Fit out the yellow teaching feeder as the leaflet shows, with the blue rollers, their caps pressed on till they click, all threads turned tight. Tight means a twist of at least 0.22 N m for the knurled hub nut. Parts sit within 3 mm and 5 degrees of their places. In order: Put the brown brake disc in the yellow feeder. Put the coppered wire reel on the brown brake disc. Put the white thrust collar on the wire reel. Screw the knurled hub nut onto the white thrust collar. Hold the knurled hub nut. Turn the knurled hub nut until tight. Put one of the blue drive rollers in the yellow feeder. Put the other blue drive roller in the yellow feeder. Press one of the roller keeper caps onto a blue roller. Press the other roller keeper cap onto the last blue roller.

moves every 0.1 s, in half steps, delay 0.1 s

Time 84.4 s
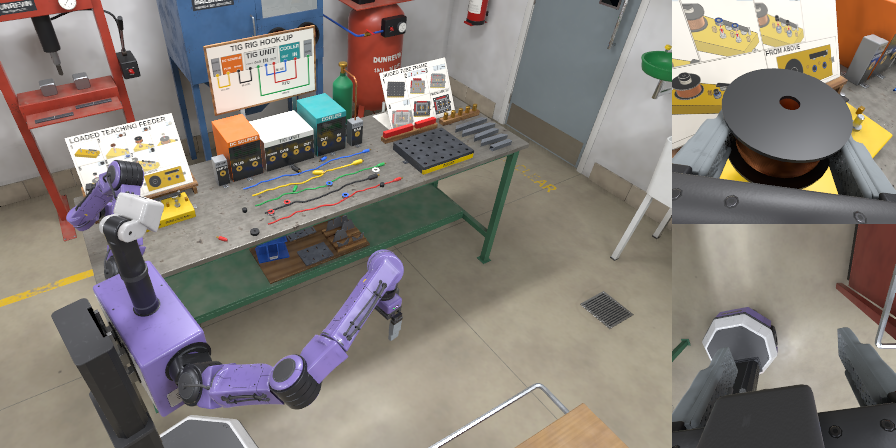C541 R530778458500600500564500423094e479747396 L292807631524531592597501475080e336732563

L502532498e485518515
L500526498
L502518498
L502510498
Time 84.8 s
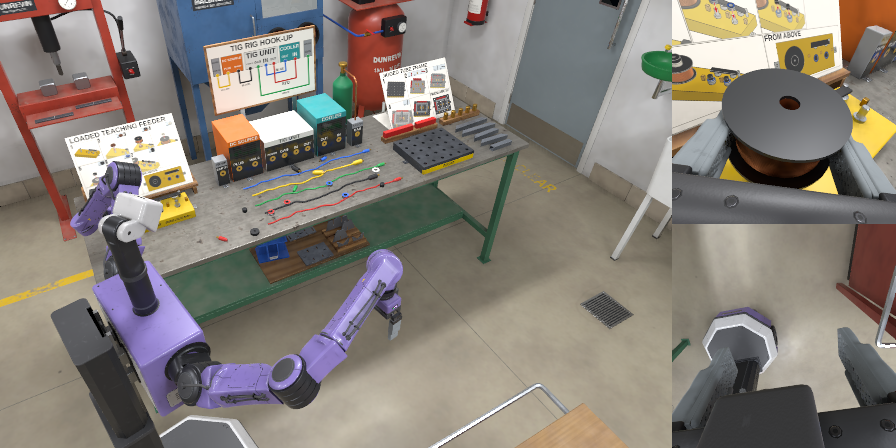C541 R529777458500600500564500423094e479747396 L292813631524531592597500475080e334735565

hold
hold
hold
hold
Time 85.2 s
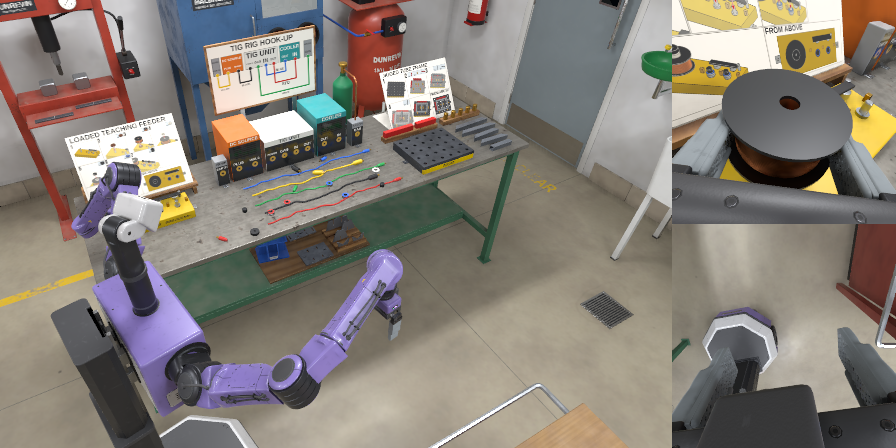C541 R529777458500600500564500423094e479747396 L292814631524531592597500475080e334735565

L502502498
L502512498
L500530498
L500542498
L502544498
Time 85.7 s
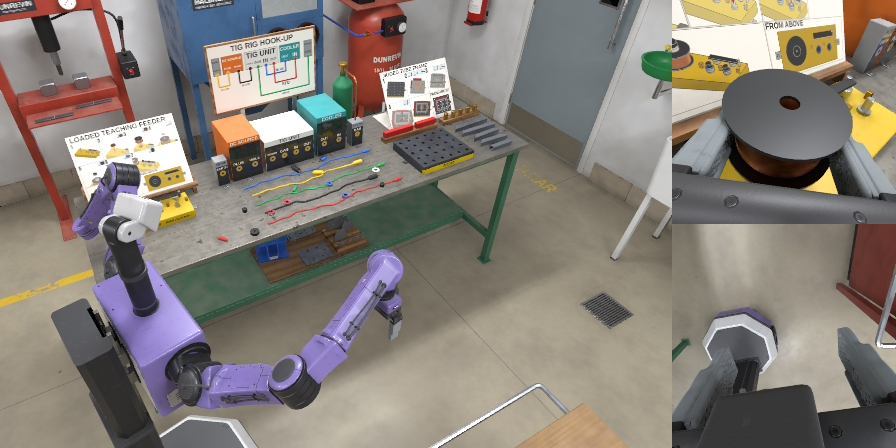C541 R530777458500600500564500423094e479747396 L292818631524530592597500475080e331737567

L502538498e481524516
L502526500
L502516500
L502506500
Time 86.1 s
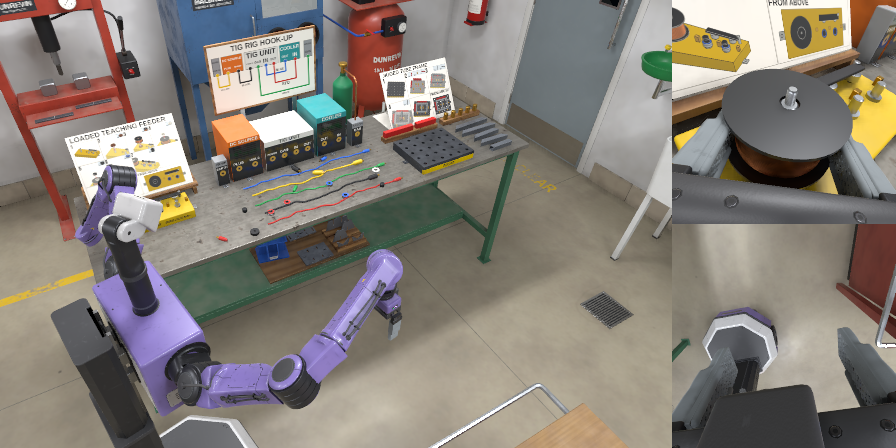C541 R529777458500600500564500423094e479747396 L292825631524530592597500475080e328741569

hold
hold
L502500500500500500514
hold
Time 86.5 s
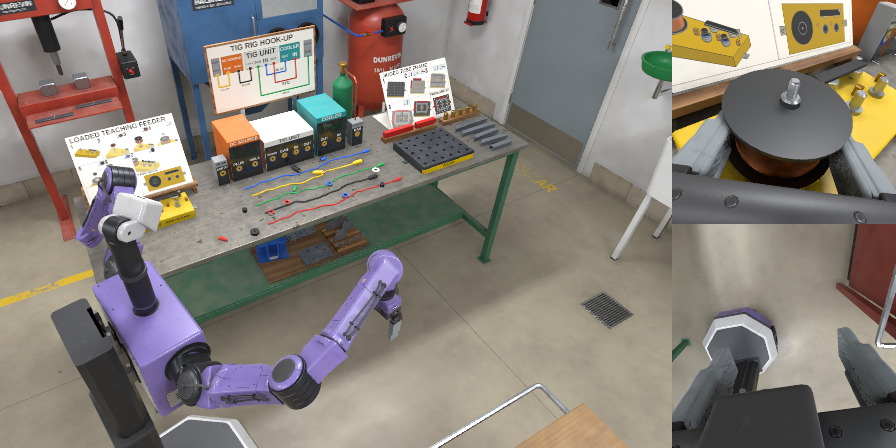C541 R529777458500600500564500423094e479747396 L292826631524530592597500475081e327741569

hold
hold
L497500496
L495500487
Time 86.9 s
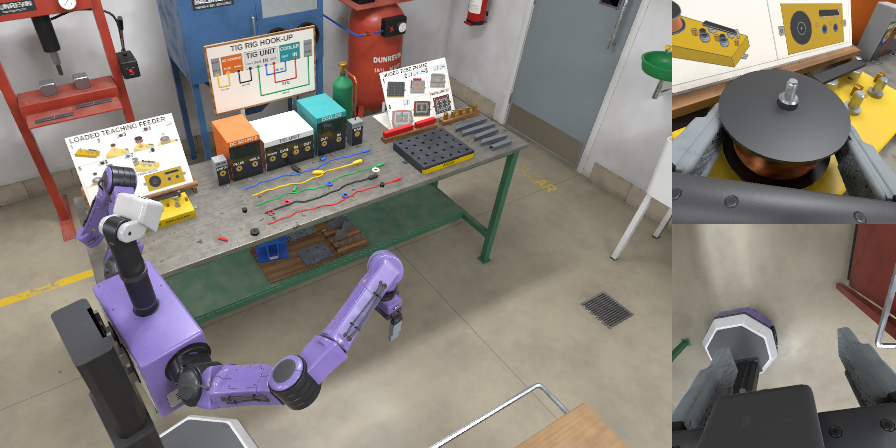C541 R530778458500600500564500423094e479747396 L292826631524530592597500475094e327741569

L492500471
L488498451
L484492440
L484476442
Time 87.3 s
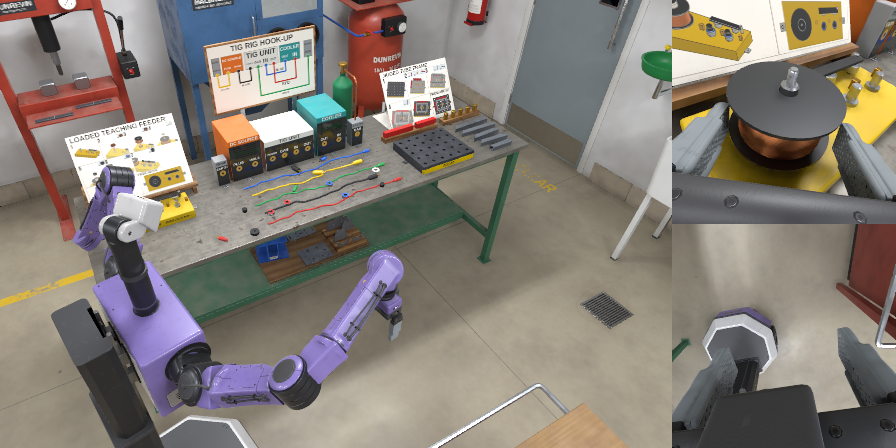C541 R530778458500600500564500423094e479747396 L290825624524530592597500475094e325740568

L488456451e515472481
L493432465496498501500e544460477
L495420473488492502500e574456473
L491430467473480505500e611460476
